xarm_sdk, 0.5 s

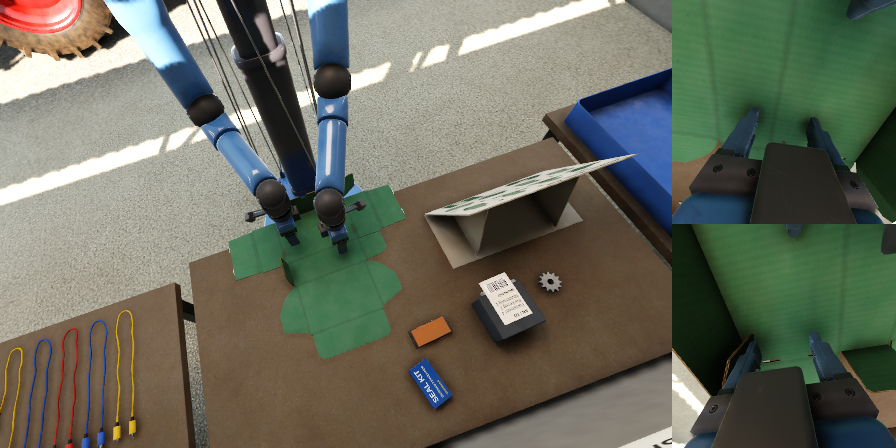R 433 -92 833, 0 0 -100, 100 1 0, 70. L 504 39 815, 0 0 -100, -100 -1 0, 69. Base. Camera 912 1 1717, -45 5 -89, 31 94 -11
right.set_servo_cartesian([433.3, -92.3, 833.5, -179.9, 0.3, 90.6])
right.set_gripper_position(633)
left.set_servo_cartesian([504.4, 39.2, 814.8, -180.0, 0.0, -89.2])
left.set_gripper_position(627)
base.move(0.0, 0.0, 0.0)

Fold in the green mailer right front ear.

right.set_servo_cartesian([428.4, -85.6, 809.7, -179.8, 0.0, 90.6])
left.set_servo_cartesian([502.9, 40.3, 803.7, -180.1, 0.1, -89.3])
left.set_gripper_position(633)
